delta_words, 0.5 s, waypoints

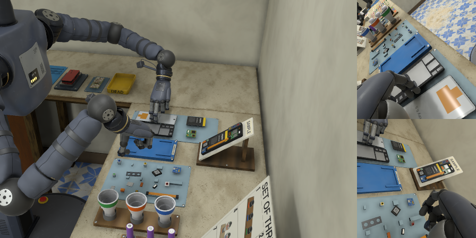R -104 700 881, 0 100 0, 79 0 61, 28, tips 16 17 107, 16 77 107, 6 44 74, -10 40 66, -21 39 59. L -63 814 1267, 0 100 0, 18 0 98, 66, tips 15 -6 125, 23 -87 126, 6 -87 125, -10 -40 66, -21 -39 60. Base. Camera 1644, 2 55 84, 100 -3 0

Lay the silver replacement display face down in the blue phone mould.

R right 0 cw 1t500500500i500500500m500500500r500500500l500500500 L down 7 tipaway 0 close 1t500500500i500500500m500500500r500500500l500500500 B500500500
